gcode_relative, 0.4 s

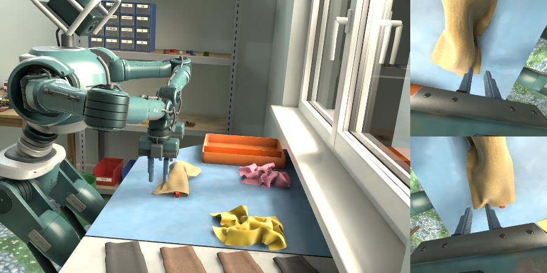R 347 -138 790, 0 1 -100, 100 0 0, 30. L 339 51 790, 1 0 -100, -100 0 -1, 26. Base. Camera 541 -1229 1242, -6 96 -28, 100 7 6

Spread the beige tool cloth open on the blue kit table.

T1 G91 G1 X-0.6 Y-1.2 Z-7.5 A0.0 B0.0 C0.0 S27.2
T2 G91 G1 X1.0 Y1.7 Z-8.0 A0.0 B0.0 C1.5 S25.7
